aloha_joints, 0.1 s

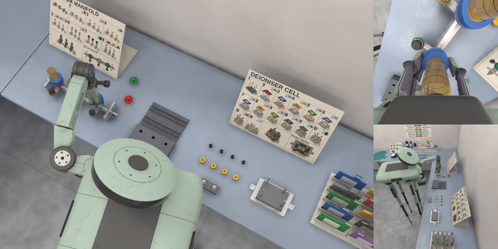R joints -99 101 80 97 78 99 71, 561 391 108, 0 0 -100, 94 33 0, 55. Torso joints 602. Base. Camera -153 -246 1771, 38 12 -92, 25 -97 -2
[-1.722, 1.756, 1.393, 1.686, 1.369, 1.727, 1.239, 0.46, 0.602, 0.000, 0.000, 0.000]

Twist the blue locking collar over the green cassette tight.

[-1.725, 1.756, 1.391, 1.691, 1.369, 1.727, 1.499, 0.39, 0.602, 0.000, 0.000, 0.000]
